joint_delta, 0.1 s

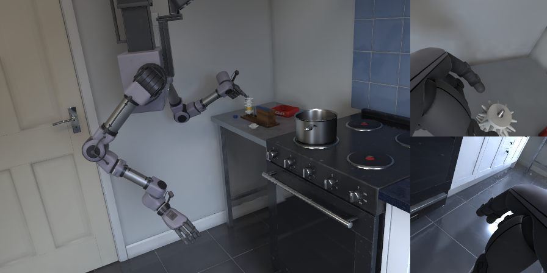R joints -52 6 103 113 24 -65, 116 -285 597, 31 9 -95, 66 -74 15, 96, tips 15 -12 123, 26 105 124, 5 106 125, -16 106 122, -40 102 103. L joints 7 27 117 -17 -96 122, 489 500 997, 71 11 -69, 27 -96 12, 35, tips 15 -13 124, 24 -81 126, 5 -43 74, -11 -40 66, -27 -38 59. Torso joints 437. Camera 246 -1554 1476, -1 94 -33, 99 -3 -10

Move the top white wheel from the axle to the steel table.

R500500500499499500500 L521480465480521492497t500499500i500503500m500500500r500500500l500500499
